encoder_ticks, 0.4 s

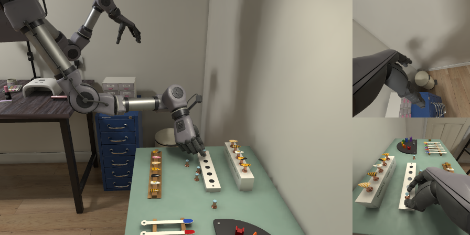R joints 18 11 66 -32 -82 142, 517 -504 835, 49 -25 -84, -62 -78 -12, 11, tips 15 28 125, 22 65 125, 5 43 74, -11 40 66, -27 38 59. L joints 32 18 117 -161 111 -171, 523 215 1116, 0 0 -100, -100 0 0, 96, tips 15 12 123, 26 -105 124, 5 -106 125, -16 -106 122, -40 -102 103. Torso joints 592. Base. Camera 36 -1140 1331, 46 78 -42, 87 -50 2
2253,2173,2794,1684,1121,3668,11,15,28,125,22,65,125,5,43,74,-11,40,66,-27,38,59,2408,2247,3384,213,3308,97,96,15,12,123,26,-105,124,5,-106,125,-16,-106,122,-40,-102,103,592,0,0,2048

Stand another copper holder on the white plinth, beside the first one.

2146,2205,2991,1727,1082,3589,10,15,28,125,22,64,125,5,43,74,-11,40,66,-27,38,60,2408,2247,3385,213,3309,97,96,15,12,123,26,-105,124,5,-106,125,-16,-106,122,-40,-102,103,592,0,0,2048
